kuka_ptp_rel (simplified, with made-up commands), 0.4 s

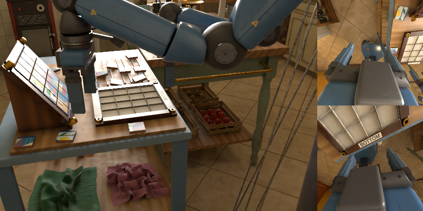R joints -1 -3 111 0 -108 1, 411 -208 982, 0 0 -100, 0 -100 0, 94. L joints -3 31 83 0 -114 3, 604 185 1092, 0 0 -100, 0 -100 0, 94. Torso joints 845. Base. Camera 401 811 1399, 5 -89 -46, -100 -5 -1

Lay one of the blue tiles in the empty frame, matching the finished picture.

R: PTP_REL {A1 0.30, A2 -0.18, A3 0.21, A4 0.10, A5 0.03, A6 -0.27}
L: PTP_REL {A1 -0.22, A2 -0.14, A3 0.41, A4 -0.11, A5 -0.22, A6 0.18}
SET_base({forward 22.3, left 30.8, turn_left -9.79})
